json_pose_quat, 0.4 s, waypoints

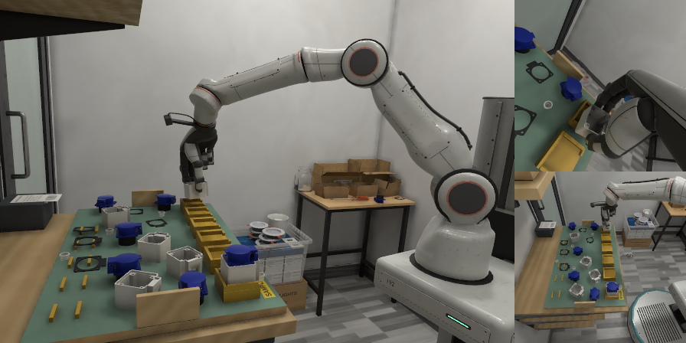R 466 -598 114, -8 9 -99, -5 -100 -9, 52, tips 21 29 177, 34 102 178, 9 103 178, -15 60 80, -31 59 73. Base. Camera 835 445 380, -48 -85 -19, -87 48 5
{"arm": {"position": [0.466, -0.598, 0.114], "rotation": [0.045, -0.998, 0.021, 0.041], "gripper": 0.052, "thumb": [0.021, 0.029, 0.177], "index": [0.034, 0.102, 0.178], "middle": [0.009, 0.103, 0.178], "ring": [-0.015, 0.060, 0.080], "little": [-0.031, 0.059, 0.073]}, "base": [0.000, 0.000, 0.000]}

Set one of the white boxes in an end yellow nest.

{"arm": {"position": [0.463, -0.619, 0.099], "rotation": [0.001, -0.997, 0.077, 0.000], "gripper": 0.037, "thumb": [0.024, 0.047, 0.174], "index": [0.033, 0.093, 0.177], "middle": [0.009, 0.094, 0.175], "ring": [-0.015, 0.061, 0.079]}}
